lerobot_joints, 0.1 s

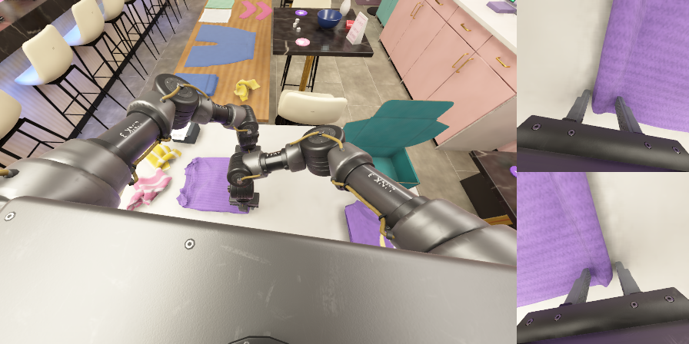R joints 65 -18 -116 79 -68 -21 6, 321 91 21, 0 0 -100, 4 -100 0, 46. L joints 76 5 -125 67 -52 0 -18, 537 113 21, 0 0 -100, -10 100 0, 46. Torso joints 851. Base. Head 8 62. Camera 113 9 748, 46 6 -88, 14 -99 0
{"right_j1.pos": 64.6, "right_j2.pos": -17.6, "right_j3.pos": -115.7, "right_j4.pos": 79.4, "right_j5.pos": -68.1, "right_j6.pos": -20.5, "right_j7.pos": 6.2, "right_grip.pos": 42, "left_j1.pos": 76.3, "left_j2.pos": 4.8, "left_j3.pos": -124.7, "left_j4.pos": 66.9, "left_j5.pos": -52.2, "left_j6.pos": 0.3, "left_j7.pos": -18.0, "left_grip.pos": 42, "t1.pos": 850.9, "forward.pos": 0.0, "left.pos": 0.0, "turn_left.pos": 0.0, "pan.pos": 7.9, "tilt.pos": 62.0}

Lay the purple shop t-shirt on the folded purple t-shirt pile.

{"right_j1.pos": 64.4, "right_j2.pos": -18.2, "right_j3.pos": -116.0, "right_j4.pos": 78.5, "right_j5.pos": -68.3, "right_j6.pos": -20.2, "right_j7.pos": 5.6, "right_grip.pos": 36, "left_j1.pos": 76.2, "left_j2.pos": 4.9, "left_j3.pos": -124.7, "left_j4.pos": 66.8, "left_j5.pos": -52.1, "left_j6.pos": 0.3, "left_j7.pos": -18.1, "left_grip.pos": 36, "t1.pos": 850.5, "forward.pos": 0.0, "left.pos": 0.0, "turn_left.pos": 0.0, "pan.pos": 7.9, "tilt.pos": 62.0}
